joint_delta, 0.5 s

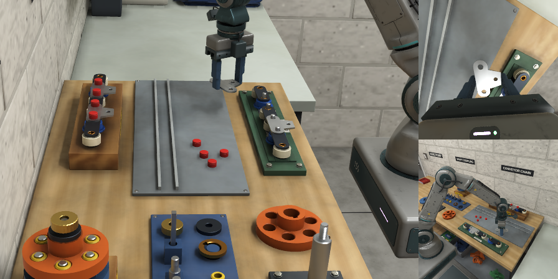R joints 28 29 -17 103 11 48 10, 439 -330 65, 0 -1 -100, -86 -50 1, 56. Torso joints 516. Base. Camera 643 1259 698, -9 -89 -44, -100 8 5

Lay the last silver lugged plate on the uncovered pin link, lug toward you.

R416388415686506436762490 B500500500
